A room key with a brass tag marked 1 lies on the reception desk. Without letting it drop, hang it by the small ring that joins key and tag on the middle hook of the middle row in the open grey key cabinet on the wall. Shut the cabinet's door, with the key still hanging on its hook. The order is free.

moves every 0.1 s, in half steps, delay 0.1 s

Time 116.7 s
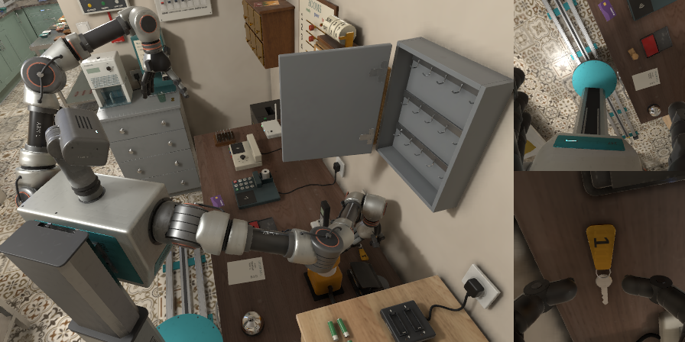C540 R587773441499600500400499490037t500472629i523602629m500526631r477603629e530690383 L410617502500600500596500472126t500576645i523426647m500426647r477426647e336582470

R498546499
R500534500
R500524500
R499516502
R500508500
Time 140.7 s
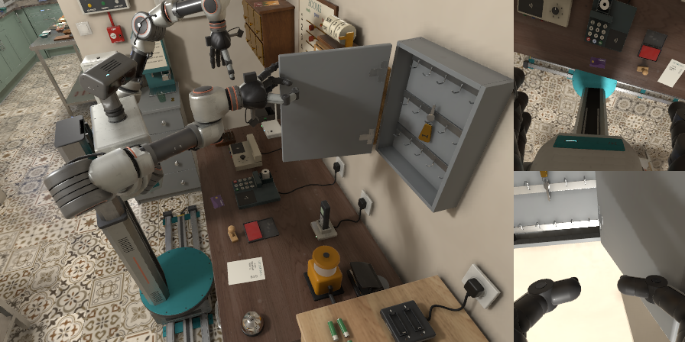C540 R519590440596501527473500596030t500475629i523603629m500523630r477602629e400604367 L459617544500600500543500410126t500576645i523426647m500426647r477426647e385581578

R503498500
hold
hold
R501502477500502500500
R503500453500504500500
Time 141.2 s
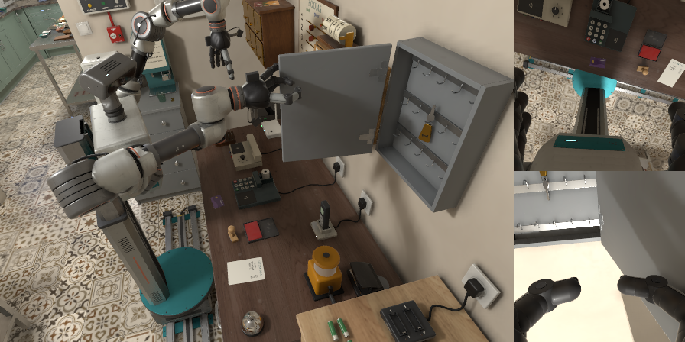C540 R519590438596500527473500596030t500475629i523603629m500523630r477603629e400605367 L458617544500600500543500410126t500576645i523426647m500426647r477426647e385581578

R507500430500504500500
R512500415500504500500
R517500412500506500500
R523500414500506500500
R530500418500506500500
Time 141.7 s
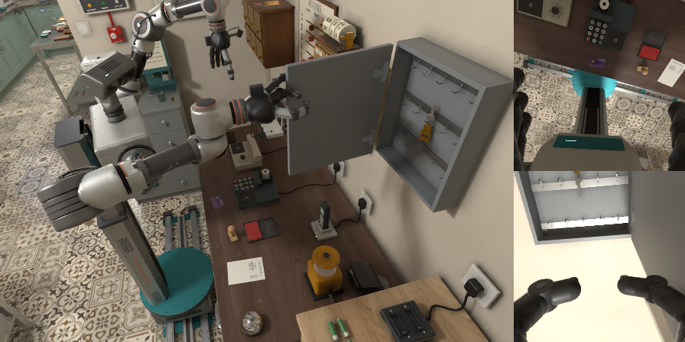C540 R523590417597500523477500597030t500475629i523603629m500523630r477603629e394610363 L458617544500600500543500410126t500576645i523426647m500426647r477426647e385581578

R536500420500508500500
R542500423500508500500
R548502425500506500500
R554502428500506500500
R558500431500508500500
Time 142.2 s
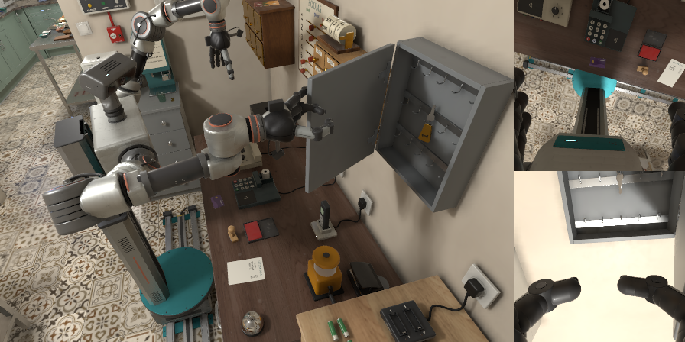C540 R535590396598500517483500598030t500475629i523603629m500523630r477603629e399611363 L458617544500600500543500410126t500576645i523426647m500426647r477426647e385581578

R563500438500508500500
R566500444500508500500
R571500447500506500500
R574500453498506499500
R579500460500508497500
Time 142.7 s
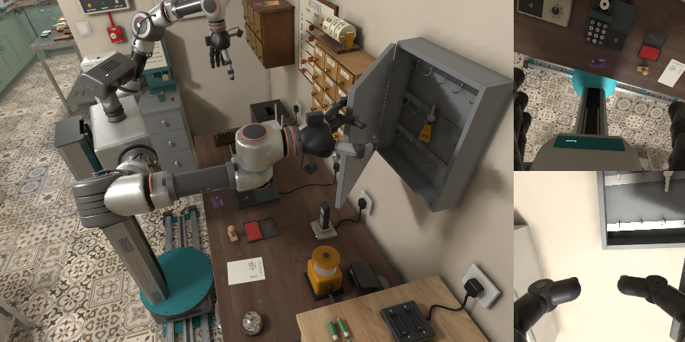C540 R552590382599501512488500599030t500475629i523603629m500523630r477603629e410610365 L458617544500600500543500410126t500576645i523426647m500426647r477426647e385581578

R581500464501508498500
R580502471500508500500
R576500481500508500500
R571500487501506498500
R565498492500506497500
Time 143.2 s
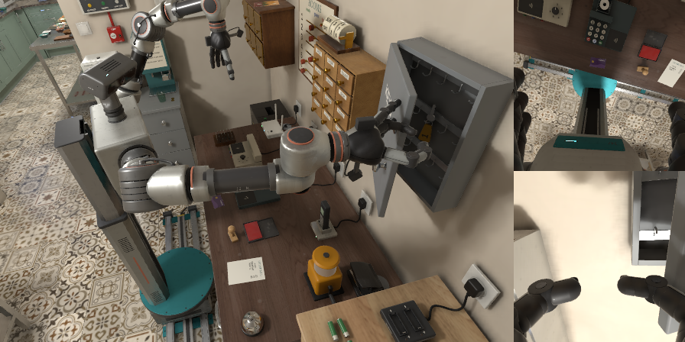C540 R576590374600500506494500600030t500475629i523603629m500523630r477603629e435610375 L458617544500600500543500410126t500576645i523426647m500426647r477426647e385581578

R558500494500506500500
R551500499500506500500
R543498502
R537498503
R534498503500504500500
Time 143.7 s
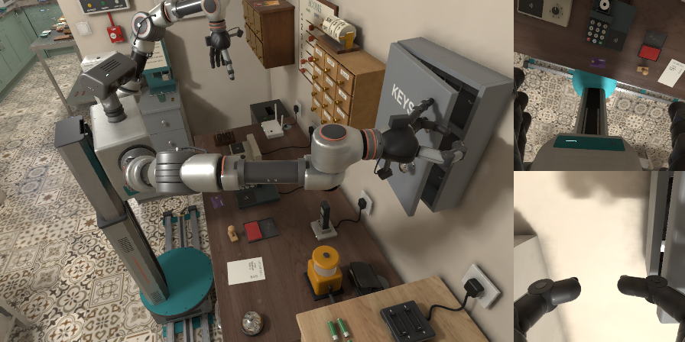C540 R589590373600500502498500600030t500475629i523603629m500523630r477603629e449611386 L458617544500600500543500410126t500576645i523426647m500426647r477426647e385581578

R531500503
R529500503
R526500504500502500500
R520498504
R516500503498502499500
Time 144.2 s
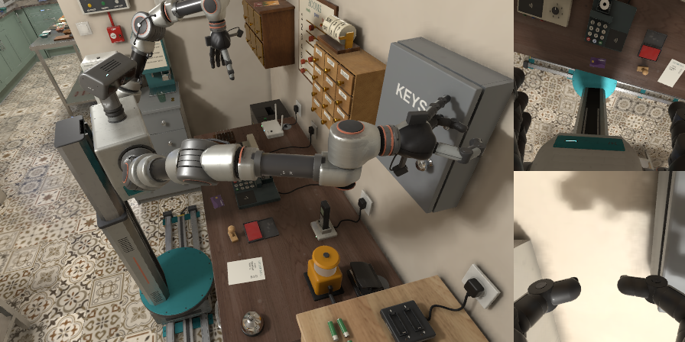C540 R597590374600501500500500600030t500475629i523603629m500523630r477603629e459613395 L458617544500600500543500410126t500576645i523426647m500426647r477426647e385581578

hold
hold
hold
hold
R480500496
